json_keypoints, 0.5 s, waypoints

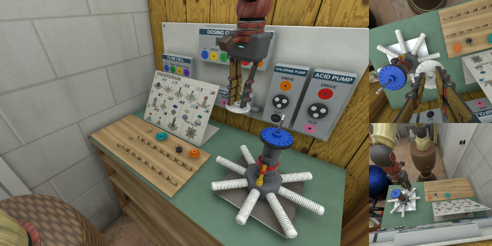R 600 -273 335, 1 0 -100, 42 91 1, 22. Base. Camera 112 -348 571, 73 39 -56, 45 -89 -3
{"arm": {"points": [598.3, -273.6, 454.8, 590.9, -292.0, 334.7, 608.5, -254.3, 335.0]}, "base": [0.0, 0.0, 0.000]}

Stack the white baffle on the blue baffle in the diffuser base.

{"arm": {"points": [574.6, -387.3, 496.9, 566.0, -402.1, 377.0, 585.4, -374.4, 376.9]}}
